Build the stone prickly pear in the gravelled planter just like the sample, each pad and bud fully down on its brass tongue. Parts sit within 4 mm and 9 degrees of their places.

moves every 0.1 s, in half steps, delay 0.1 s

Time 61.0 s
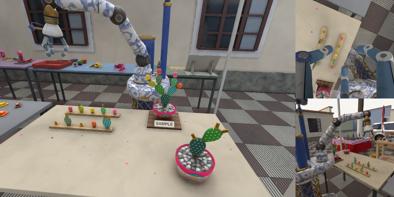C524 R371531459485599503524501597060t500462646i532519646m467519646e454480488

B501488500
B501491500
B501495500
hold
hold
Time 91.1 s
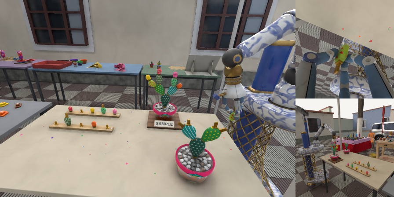C524 R600581389520597489522506597010t500476646i502506642m492504647e658480405

R480458428485504533500t501525487i487487488m517482485
R478458427486504535500t501523488i488488489m516483486
R477458424486504535500t501526487i485486487m519482484
R476458422486504535500t501528485i483485484m522480481
R472458417490506536500t501529484i482484483m523480479
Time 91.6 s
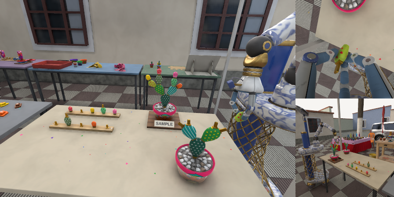C524 R593570368487596476520526594010t500476646i501506642m492504647e670473406

R470460412500508530500t501528485
R469466413510508519500t501528485
R472484433521508507500
R474500459528508494500
R474508477526506489500
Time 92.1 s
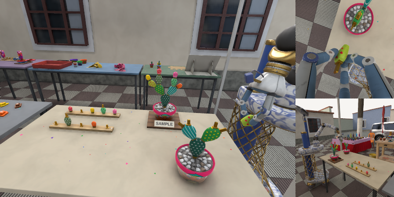C524 R585564350474596491524516596010t500476646i501506642m492503647e671481391

R473514488521504491500
R472516497512502495500
R476516503505502498500
R485510503
hold
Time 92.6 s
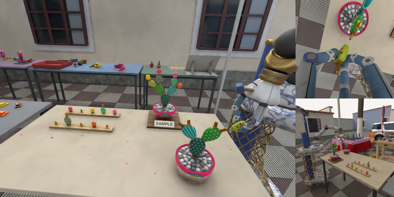C524 R578568349479598502527504596010t500476646i501506642m492503647e663491384

hold
Rt501526486i485486486m521482482
Rt501521490i490489491m515485488
Rt501521490
R499500502501496498500t501522490
R498500504503490499500t501522490m516485488
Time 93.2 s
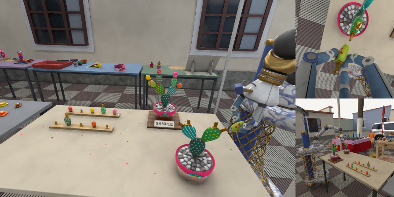C524 R578568349480598502526504597010t500476646i501506642m492504647e662492384

R495500504505488498500t501522490
R494498506505488498500t501522490
R494500506505486498500t501522490
R495500504505486498500t501522490
R495500504507486499500t501522490
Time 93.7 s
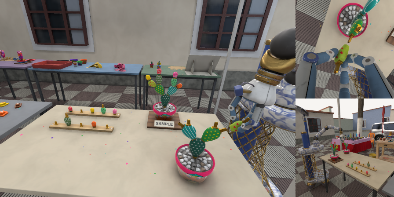C524 R577568350481598504514499599010t500476646i501506642m492504647e661493385

R494500506507486499500t501522490
R494502506505490498500t501522490
R494502503t501522489
R493504501
R495504502
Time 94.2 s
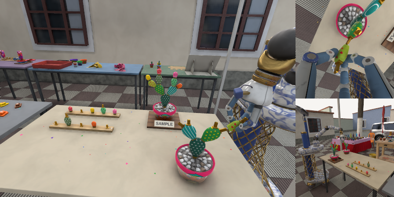C524 R575569351481598506506495600010t500476646i501506642m492504647e659494385

R495504502
R493506501499500502500t501522490
R493506501t501522490
Rt501522490
Rt501522490
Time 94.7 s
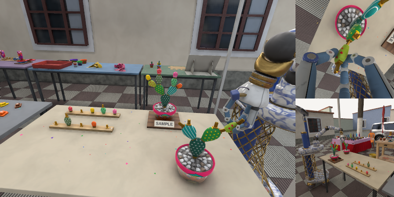C524 R574570351480598506506495600010t500476646i501506642m492504647e658495384

Rt501522490m517486488
Rt501522490
Rt501522490
Rt501522490
R502498501t501522489m517486487
Rt501522489
Rt501522489
Rt501522490
Rt501521490
R499500502t501521490
R495502502
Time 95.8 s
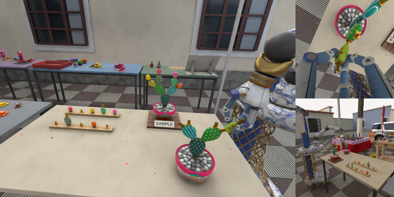C524 R574570352480598506506495600010t500476646i501506642m492504647e658495385

R490506502
R489506503
R489506503
R493504501
R496502500
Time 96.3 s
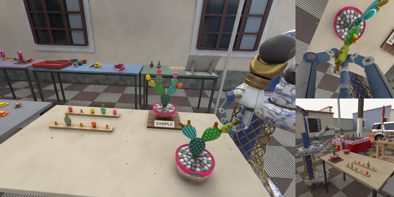C524 R571571352480598506506495600010t500476646i501506642m492504647e656497384

R497502501
hold
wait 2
R500500500t501511496i495494496m509493495
R502498501t500499500i499500500m501500500
Ri501500500m499500500
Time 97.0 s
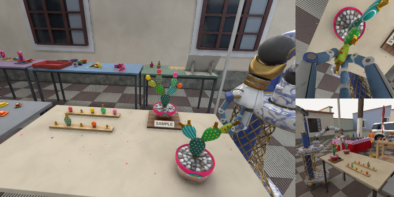C524 R571572352480598506506495600012t500475647i502507642m491504648e656497384

Rt500499500i501500500m499500500
Rt500499499i502501499m499501499
Rt500498500i502501500m498501499
Rt500492499i515506502m490506499
Rt500486500i522508504m482511499
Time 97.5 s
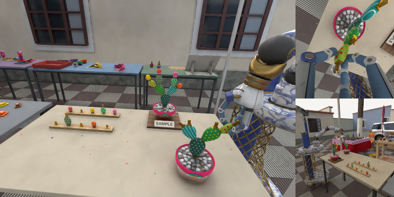C524 R571572352480598506506495600021t500470646i506509643m487506647e656497385

Rt500485500i525510504m480513500
Rt500491500i518507502
Rt500498500
R503496499t500502500
R514480496t500504500i502501500
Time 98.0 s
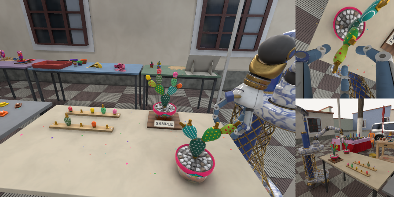C524 R571571352480598506506495600062t500458646i531519646m467519647e656497385

R525462495t500504500
R530452500498494499500t500503500
R528444508496488500500
R529432518494478499500
R531422523491470500500
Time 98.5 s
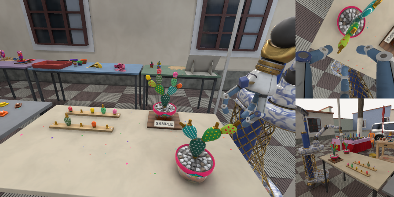C524 R579557353480598501497498600060t500462646i532519646m467519647e663486390

R532416529491466500500
R531414530491466500500
R531412530489464499500
R530422525490468497500
R517454516495482497500
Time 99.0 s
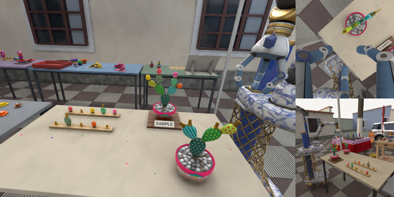C524 R587534360482597485465508593060t500462646i532519646m467519647e672473406

R504486505
hold
R500500500500500500500
hold
hold
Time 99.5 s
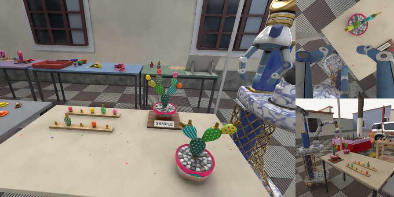C524 R588532361483597483462509592060t500462646i532519646m467519647e672472407

B499500500
B494500500
R500500500 B484500500
B473499500
B463499500
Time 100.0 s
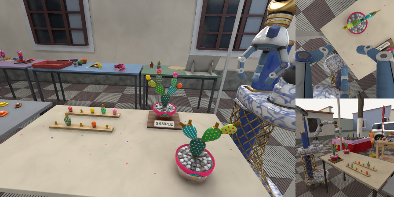C524 R589532367483597484462509592060t500462646i532519646m467519647e673472414

B455499500
B448499500
B442498500
B437498500
B434498500
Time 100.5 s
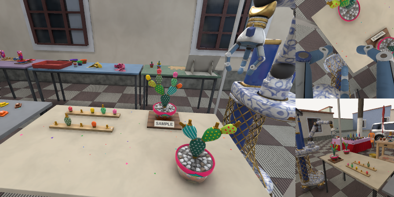C524 R591532397483597484462509592060t500462646i532519646m467519647e675472443

B433498500
B435498500
R500500500 B438499500
B442499500
B447499500
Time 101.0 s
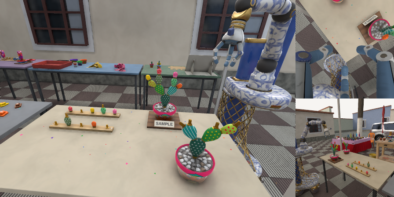C524 R595532432483597483462509592060t500462646i532519646m467519647e679472478

B455499500
B464499500
B474499500
B484499500
hold
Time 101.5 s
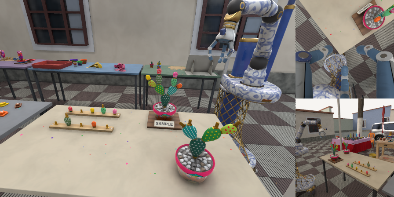C524 R596532450483597483462509592060t500462646i532519646m467519647e680472496

B500498500
B501495500
B501491500
B501488500
B502485500
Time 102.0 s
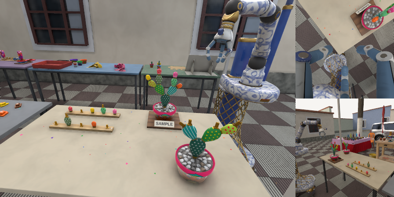C524 R593532450483597483462509592060t500462646i532519646m467519647e677472496

B502481500
B502477500
B503474500
B504472499
B504469499
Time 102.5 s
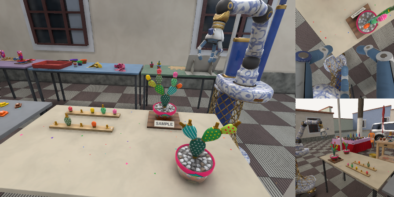C524 R580532450483597484462509592060t500462646i532519646m467519647e664472496

B504466500
B504463500
B504460499
B505457499
B506455500
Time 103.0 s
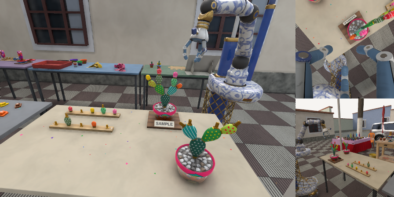C524 R558532450483597484463509592060t500462646i532519646m467519647e642472497

B506453500
B505450499
B506448499
B506447499
B506445499
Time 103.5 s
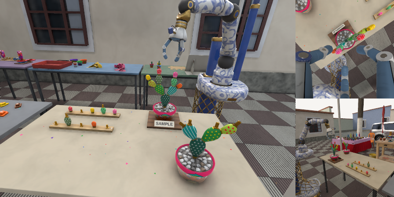C524 R530532451483597484463509592060t500462646i532519646m467519647e614472497

B507444499
B507442500
B507441500
B507440499
B507439499
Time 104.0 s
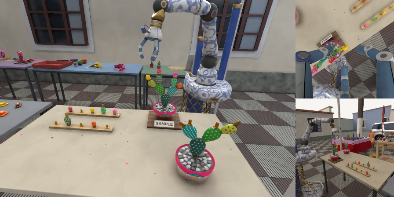C524 R497532451483597484463509593060t500462646i532519646m467519647e582472497

B507439499
B507439499
B507438499
B507438499
B507438499
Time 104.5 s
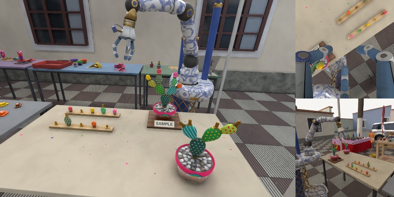C524 R463532452483597484463509593060t500462646i532519646m467519647e547472498

B507439499
B507440500
B507440500
B507441499
B507442499
